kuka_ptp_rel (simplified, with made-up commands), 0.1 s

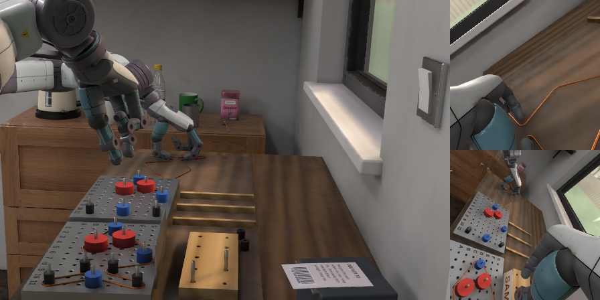R joints -25 99 86 117 116 -70 -34, 611 -342 213, 21 -4 -98, 36 93 4, 7, tips 21 39 153, 23 77 155, 9 55 93. L joints 103 78 -64 131 57 -71 55, 651 321 11, 4 0 -100, -100 3 -4, 20, tips 24 -30 133, 26 -86 135, 9 -54 93. Torso joints 269. Camera 770 -1279 463, 1 97 -25, 100 0 4

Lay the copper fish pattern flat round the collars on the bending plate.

R: GRIP(6.7)
L: PTP_REL {A1 -0.12, A2 0.04, A3 -0.03, A4 -0.02, A5 -0.09, A6 0.13, A7 0.01}
L: GRIP(13.4)
L: SET_thumb({thumb_x 0.0, thumb_y -2.0, thumb_z 0.0})
L: SET_index({index_x 0.0, index_y 1.7, index_z 0.0})
